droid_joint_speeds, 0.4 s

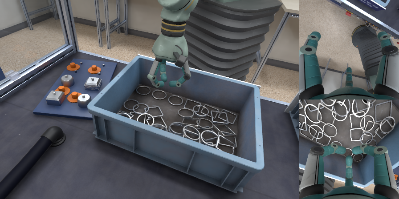R joints 26 111 -55 130 -115 65 -24, 253 -502 108, 8 -5 -100, -81 -59 -3, 19, tips 0 -18 133, 15 9 133, -15 9 133. L joints 120 25 -94 89 -105 123 -68, 481 108 377, 0 0 -100, 0 -100 0, 142, tips 0 82 147, 71 -41 147, -71 -41 147. Torso joints 383. Base. Camera 596 -815 443, -60 46 -65, 55 83 7

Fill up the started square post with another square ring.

[-0.22, -0.33, 0.27, -0.04, -0.31, 0.19, -0.42, 0.86, 0.000, 0.000, 0.000, 0.000, 0.000, 0.000, 0.000, 0.000, 0.000, 0.00, 0.00, 0.00, 0.00, 0.00, 0.00, 0.00, 0.00, 0.000, 0.000, 0.000, 0.000, 0.000, 0.000, 0.000, 0.000, 0.000, 0.000, 0.000, 0.000, 0.000]
